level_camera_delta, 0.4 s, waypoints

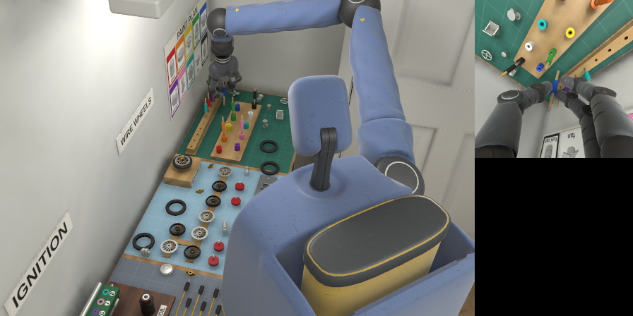R -39 1116 1653, 2 94 33, -92 15 -37, 9, tips 0 -14 177, 15 22 178, -15 12 179. Base. Camera 1249, 1 66 75, 100 -1 0

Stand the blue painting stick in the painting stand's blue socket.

R543507536501530499491t500503499i500500500m500495499 B500500500
